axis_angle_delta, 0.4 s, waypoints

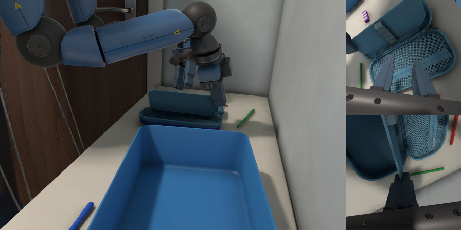R 567 -4 77, 31 32 -90, 12 92 37, 2. L 466 116 83, 0 -65 -76, -67 57 -48, 34. Base. Camera 506 -757 317, -7 93 -36, 99 9 4

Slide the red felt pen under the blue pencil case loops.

right position: 0.0 0.0 0.0; rotation: 0.48 0.88 0.02 0.2; gripper: 0.0
left position: -0.5 3.2 -0.3; rotation: 0.63 -0.49 -0.60 32.7
base: 0.0 0.0 0.0
